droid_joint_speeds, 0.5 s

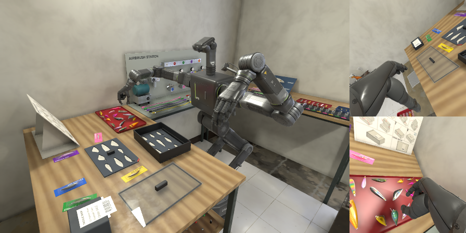R joints 109 69 -98 105 65 -77 67, 518 -386 143, -2 6 -100, 88 -47 -5, 16, tips 15 25 124, 15 68 125, 6 44 74, -10 40 66, -21 39 59. L joints 100 91 -48 107 88 -101 23, 350 491 330, 0 0 -100, -98 -17 0, 96, tips 15 12 123, 21 -106 124, 4 -106 125, -13 -107 122, -28 -104 102. Torso joints 239. Base. Camera 837 971 625, -44 -80 -41, -87 49 0

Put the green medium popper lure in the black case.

[0.17, -0.06, -0.30, 0.02, -0.10, 0.06, 0.16, 0.84, 0.000, 0.000, 0.000, 0.000, 0.000, 0.000, 0.000, 0.000, 0.000, 0.000, 0.000, 0.000, 0.000, 0.000, 0.000, 0.00, 0.01, -0.01, 0.01, 0.00, 0.01, 0.00, 0.00, 0.000, 0.000, 0.000, 0.000, 0.000, 0.000, 0.000, 0.000, 0.000, 0.000, 0.000, 0.000, 0.000, 0.000, 0.000, 0.003, 0.000, 0.000, 0.000]
